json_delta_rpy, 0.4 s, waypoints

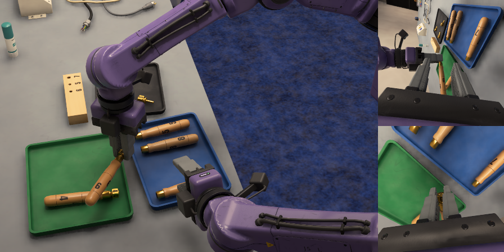R 655 -257 86, -1 2 -100, -69 73 2, 13. L 595 -87 149, 0 -94 -34, 0 34 -94, 42. Camera 901 636 976, -30 -68 -67, -91 41 -1

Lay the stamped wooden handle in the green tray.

{"right": {"position": {"x": 9.4, "y": -0.6, "z": -6.2}, "rotation": {"roll": -0.2, "pitch": -0.6, "yaw": -22.0}, "grip": 0.00}, "left": {"position": {"x": -0.3, "y": 0.1, "z": 0.2}}}
